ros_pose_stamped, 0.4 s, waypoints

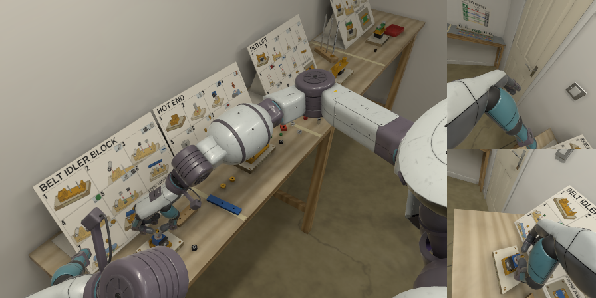R 758 -34 88, -1 -2 -100, 85 53 -2, 6, tips 24 38 133, 26 76 135, 9 54 93. L 697 343 425, 66 -44 -61, -42 -89 19, 119, tips 21 14 152, 30 -130 154, 6 -130 154. Base. Camera 294 543 1017, 31 -69 -65, -91 -41 0
right_pose: {position: {x: 0.7580, y: -0.0341, z: 0.0875}, orientation: {x: 0.485, y: 0.874, z: -0.010, w: 0.001}}
right_gripper: {position: 0.0063}
right_thumb: {thumb_x: 0.0239, thumb_y: 0.0383, thumb_z: 0.1328}
right_index: {index_x: 0.0264, index_y: 0.0762, index_z: 0.1353}
right_middle: {middle_x: 0.0087, middle_y: 0.0539, middle_z: 0.0929}
left_pose: {position: {x: 0.6968, y: 0.3426, z: 0.4251}, orientation: {x: 0.885, y: -0.155, z: 0.402, w: 0.178}}
left_gripper: {position: 0.1190}
left_thumb: {thumb_x: 0.0214, thumb_y: 0.0135, thumb_z: 0.1519}
left_index: {index_x: 0.0299, index_y: -0.1296, index_z: 0.1536}
left_middle: {middle_x: 0.0058, middle_y: -0.1301, middle_z: 0.1545}
base: {forward: 0.0000, left: 0.0000, turn_left: 0.000}

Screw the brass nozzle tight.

right_pose: {position: {x: 0.7594, y: -0.0330, z: 0.0827}, orientation: {x: 0.315, y: 0.949, z: -0.003, w: -0.005}}
right_gripper: {position: 0.0019}
right_thumb: {thumb_x: 0.0242, thumb_y: 0.0423, thumb_z: 0.1319}
right_index: {index_x: 0.0268, index_y: 0.0724, index_z: 0.1340}
right_middle: {middle_x: 0.0087, middle_y: 0.0545, middle_z: 0.0917}
left_pose: {position: {x: 0.6974, y: 0.3432, z: 0.4244}, orientation: {x: 0.885, y: -0.154, z: 0.402, w: 0.178}}
